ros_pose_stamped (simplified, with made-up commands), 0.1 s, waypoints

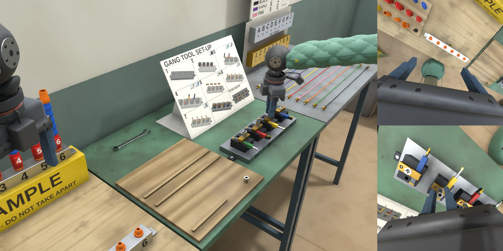R 497 -833 945, -1 0 -100, -49 87 0, 21. L 744 5 1207, 0 0 -100, 0 -100 0, 110. Camera 350 267 1559, 33 -78 -53, -92 -40 0
right_pose: {position: {x: 0.4968, y: -0.8331, z: 0.9447}, orientation: {x: 0.256, y: -0.967, z: 0.001, w: 0.003}}
right_gripper: {position: 0.0212}
left_pose: {position: {x: 0.7439, y: 0.0052, z: 1.2069}, orientation: {x: -1.000, y: -0.001, z: 0.001, w: 0.001}}
left_gripper: {position: 0.1100}

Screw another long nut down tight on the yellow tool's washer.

right_pose: {position: {x: 0.4973, y: -0.8326, z: 0.9462}, orientation: {x: 0.335, y: -0.942, z: 0.000, w: 0.003}}
left_pose: {position: {x: 0.7437, y: 0.0059, z: 1.2071}, orientation: {x: -1.000, y: -0.001, z: 0.000, w: 0.001}}
